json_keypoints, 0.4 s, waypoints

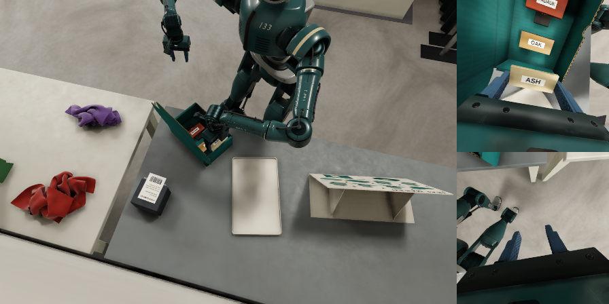R 330 -248 182, 0 0 -100, 71 -70 0, 50. L 447 167 124, -1 -1 -100, -99 -10 1, 89. Base. Camera 776 663 1289, -26 -33 -91, -77 64 -1
{"right": {"points": [329.3, -248.0, 301.9, 304.6, -223.3, 181.9, 354.6, -272.3, 182.0]}, "left": {"points": [447.4, 167.9, 243.9, 392.6, 161.5, 124.3, 500.8, 173.0, 123.6]}, "base": [0.0, 0.0, 0.000]}

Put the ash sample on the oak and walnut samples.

{"right": {"points": [328.9, -247.9, 302.4, 304.3, -223.0, 182.4, 354.3, -272.0, 182.4]}, "left": {"points": [459.5, 112.6, 173.9, 410.2, 106.7, 54.1, 508.1, 116.6, 53.7]}, "base": [0.1, 0.0, 0.000]}
